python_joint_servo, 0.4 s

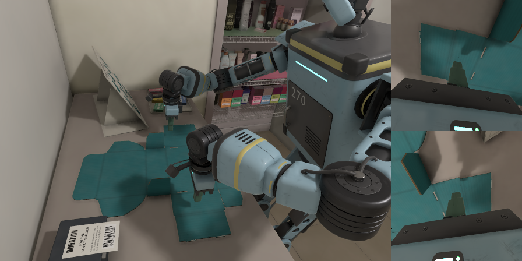R joints 71 19 -47 78 49 -108 38, 555 -174 919, 1 -2 -100, 3 -100 2, 0. L joints 97 38 -94 94 -98 81 -120, 501 194 916, 1 0 -100, 4 -100 0, 0. Torso joints 481. Base. Camera 619 628 1459, -18 -81 -56, -98 16 7
right.servo_j([1.240, 0.337, -0.828, 1.357, 0.848, -1.878, 0.658])
right.gripper.move(0.000)
left.servo_j([1.690, 0.663, -1.640, 1.645, -1.717, 1.408, -2.103])
left.gripper.move(0.000)
torso.move(0.481)
base.move(0.000, 0.000, 0.000)

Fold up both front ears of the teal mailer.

right.servo_j([1.213, 0.627, -1.026, 1.775, 1.091, -1.804, 0.927])
left.servo_j([1.653, 0.841, -1.680, 1.991, -1.799, 1.390, -1.923])
